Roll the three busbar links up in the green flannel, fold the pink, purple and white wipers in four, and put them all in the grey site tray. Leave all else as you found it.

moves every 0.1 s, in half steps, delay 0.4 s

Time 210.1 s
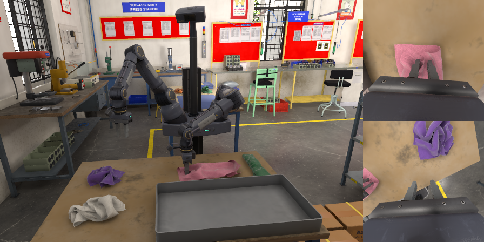C519 R420618539500600500405500533035e432514603 L504666526500600500489500599027e569574556

hold
hold
hold
hold
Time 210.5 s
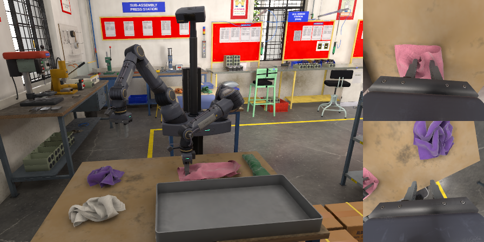C519 R420618539500600500405500533035e432514603 L504666525500600500489500599039e568574556

hold
L500492500500498500500
L500476500500490500500
L498464499498482500500
L496458499498474500500
L496466499500468500500
L496480499500460500500e494492501
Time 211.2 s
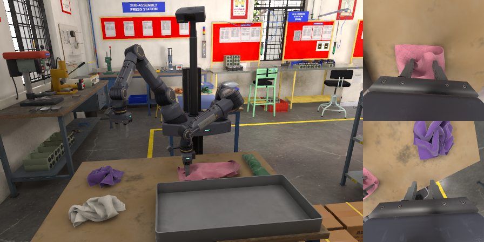C519 R420618539500600500405500533035e432514603 L504666525500600501489500599048e568574556

L498492499500452500500e492498500
L498496499500442498500e488498501
L496496499498436499500
L496496499498430499500
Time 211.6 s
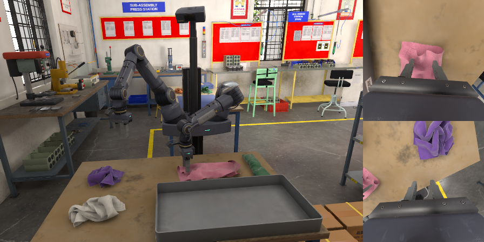C519 R420618539500600500405500533035e432514603 L503659524500600500472500596048e568569557

L496496499498426499500
L498498499499426496500
L496496499499428496500e478498503
L498498499499428496500
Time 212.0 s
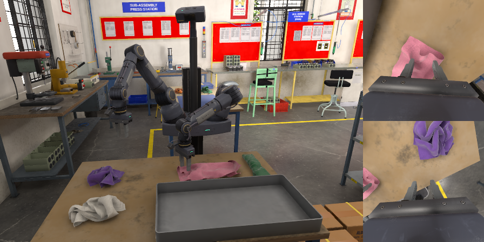C519 R420618539500600500405500533035e432514603 L502658524501600500437501578048e566568557

R502498501 L498498500498436499500
L498498500498446499500
L498496500498458499494
L498498500500470498500
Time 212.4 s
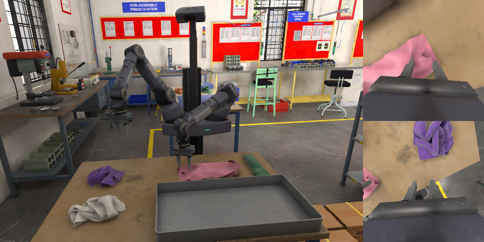C519 R420618539500600500405500533035e432514603 L501657523504600500407503536048e561566558

L500498502500484500500
L500498502500494500500
L502498501
hold
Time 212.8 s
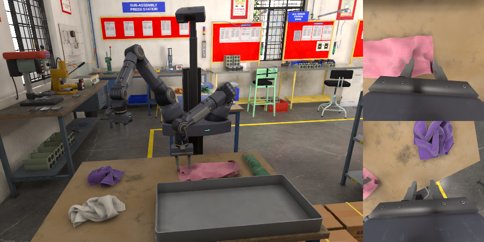C519 R420618539500600500405500533035e432514603 L501657523505600500400505500048e558564559

hold
hold
hold
L504510501e503516495
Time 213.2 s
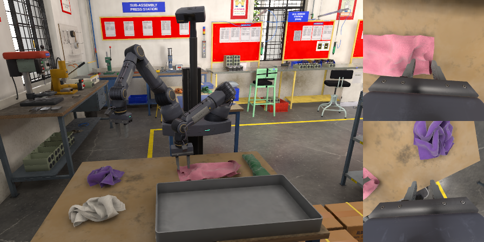C519 R420618539500600500405500533035e432514603 L500657522506600501401506489042e557564559

L510524498500500500503
L511534495
L511534493
L505528497
L504520499
L502512501
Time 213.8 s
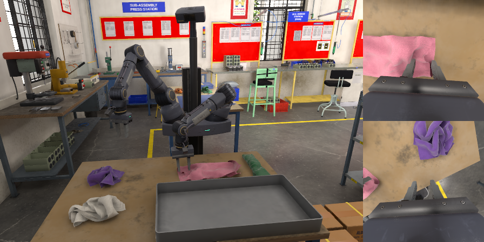C519 R420618539500600500405500533035e432514603 L501660522506600501401506489042e558567558

L502506501498500500497
L502504501
L502504501500500500500
hold
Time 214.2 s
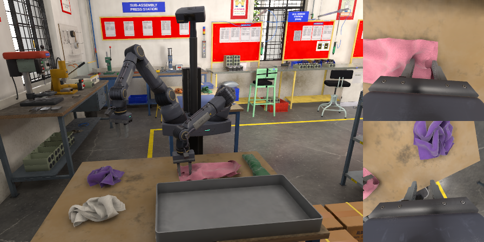C519 R420618539500600500405500533035e432514603 L502666521506600501401506489045e558570558

hold
hold
hold
L505502503500500498503
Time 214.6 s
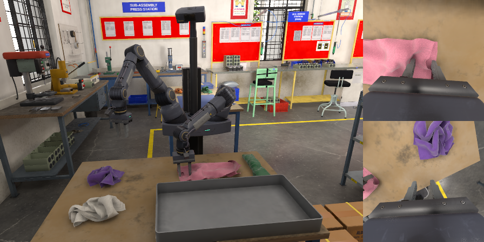C519 R420618539500600500405500533035e432514603 L502666521505600500401505489042e558571558

hold
L505504503500500498492
L507504502
L509504504501498498490
L509502504501498496490
L511504503501500496490
L509504504501500494490
L511504503501500494490
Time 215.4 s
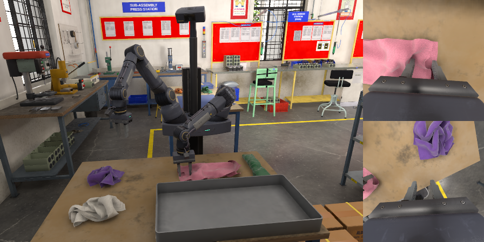C519 R420618539500600500405500533035e432514603 L502666521505600500401505489045e558570558

L509504504501500494490
L511504503501500494490
L511502503500500492490
L512504505502500489490
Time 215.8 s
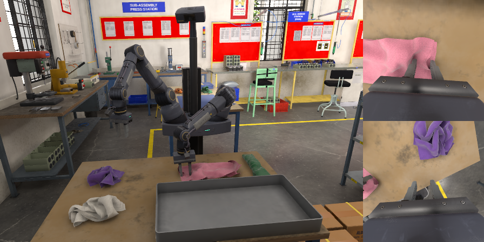C519 R420618539500600500405500533035e432514603 L503666521506600501401506489035e558570558

L510504506503500487490
L509502504502500489492
L511504503500500492492
L509504504501500496492
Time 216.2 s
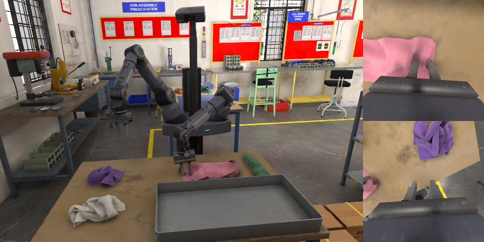C519 R420618539500600500405500533035e432514603 L504666521510599501401510489023e557570558

L507504504501500498494
L505502503
hold
hold
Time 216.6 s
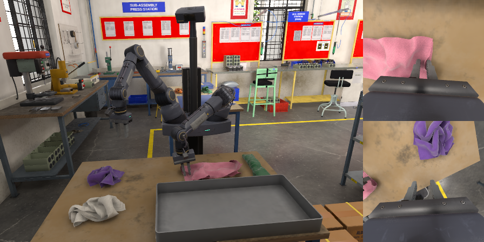C519 R420618539500600500405500533035e432514603 L505666521516599502402516489011e554571559

hold
hold
hold
hold
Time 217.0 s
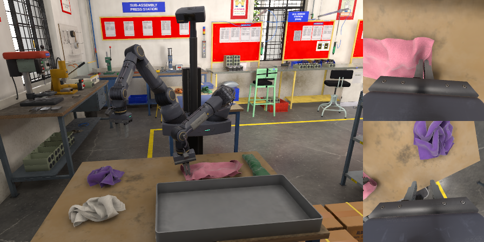C519 R420618539500600500405500532035e432514603 L506666521517598502402517489002e554570559

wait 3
L501500504
L501492504499500504500
L501482506499502506500
L503472505499502506500
L505466505499500506500
L505466503498500507500
L503472503499500506500
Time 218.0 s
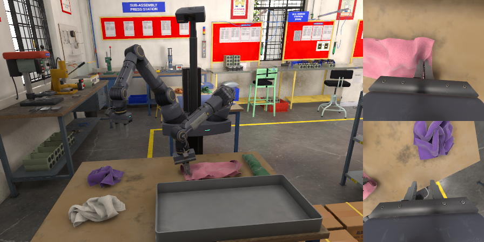C519 R420618539500600500405500533035e432515603 L506665521517599502402517489002e554570559

L503480503499500504500
hold
hold
hold
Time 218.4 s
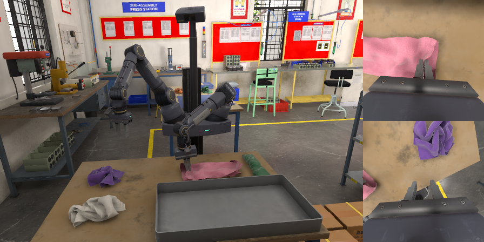C519 R420618539500600500405500533035e432514603 L507659522512599501401513489002e558565559

R512502499500498500500 L502498501500500502500
R524506496500496500500 L503496503499500506500
R541512490499492502500 L505494503498500509500
R555518482499490502500 L507494504499500513500
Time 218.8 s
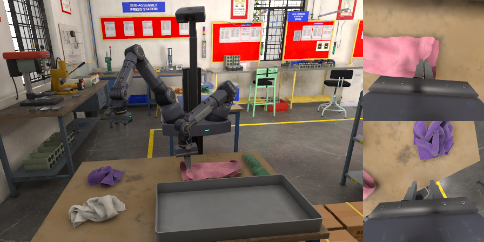C519 R420618539500600500405500533035e432514603 L507657522511599501401511489002e560563559

R572524476500488500500 L512492505499500515500
R582528474500486500500 L512492505498500519500
R592530472500484500500 L512492505497500521500
R596532471500484500500 L512490505497500523500
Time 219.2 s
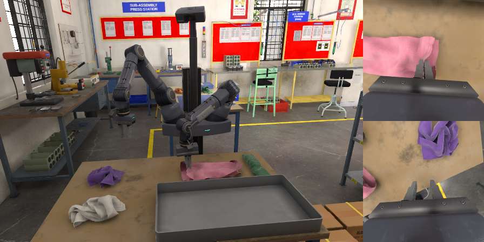C519 R426620538500600500404500529035e433515602 L507656522506600500401506489002e562562559

R596536471500484500500 L512490507497500523500e563500503
R592536472498486500497 L512490507497500523500e563506503
R587534475500486498500 L512492507497500523500
R579532477500488498500e523530449 L512492505497500523500
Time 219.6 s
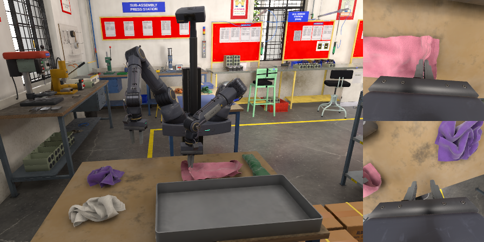C519 R443626532500600500402500519035e435517594 L510655523493600499401493489002e571560559

R571532479500488500500e523530451 L512494507498500525500
R565530480498488500500 L514492507498500527500
R563530481498490500500 L516494508497500530500
R565532480500490500500 L514494509495500532500
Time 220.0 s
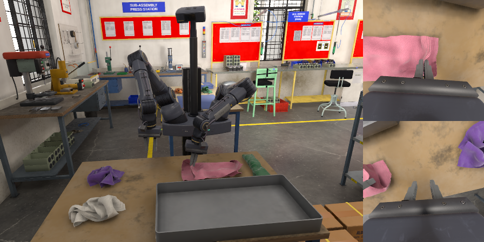C519 R461634525500600501400500509032e440522582 L512653524477597497403477490002e584559560

R565532480500490500500 L514494509496500534500
R562532483500490500500 L514494509498500533500
R558532484498490499500 L516494508498500533500
R554532485498490499500 L514494509497500532500
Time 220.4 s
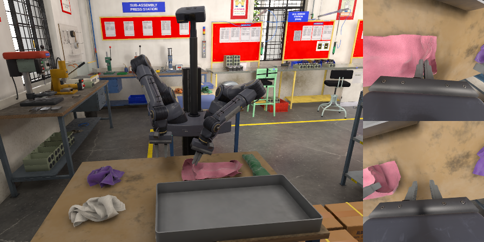C519 R473639521500600500400500502032e446528573 L514652525461592496409461490002e597562563

R548530486500492500500 L512494507496500528500
R545530489500494500500 L510496508495500524500
R537528491500496500500 L507496504496500517500
R532528494 L503498505498500511500
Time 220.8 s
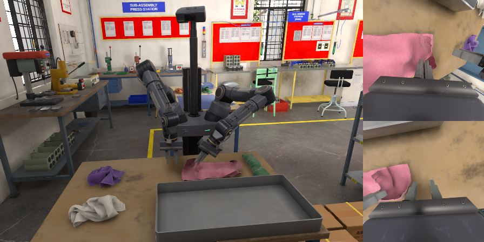C519 R486647517500600500400500495032e453534564 L517651526440580494421440491002e613572568

R526526496
R522526499 L500498502500500502500
R518520500
R513516501
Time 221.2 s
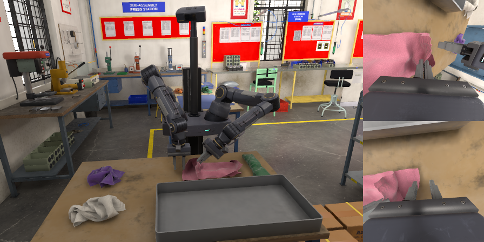C519 R496654514500600500401500490032e460540559 L520650527427568492433426493002e623583573

R506508501
L499500502
hold
R499498502
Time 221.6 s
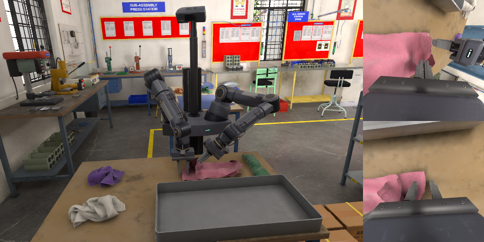C519 R500659513500600500401500490032e464544556 L520650527426567492434426493002e624585574

hold
hold
R499498502 L499498502
R497498503 L497498503
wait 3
R507506502
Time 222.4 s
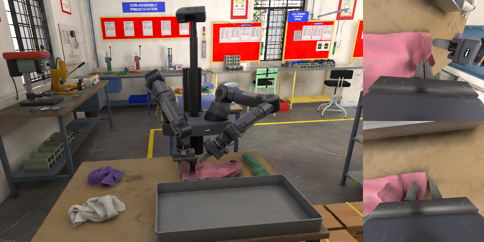C519 R501660513500600500401500490032e465545555 L520651527426567492434426493002e624585574

R514512505
R518518508
R518520508
R512518505
R505516503
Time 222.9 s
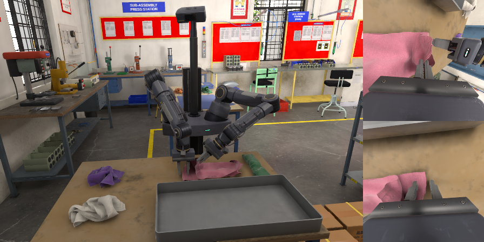C519 R501660514500600500401500490032e465545555 L519651527426567492434426493002e624584574

R500512502e496516493
R500510502
R500504502
hold
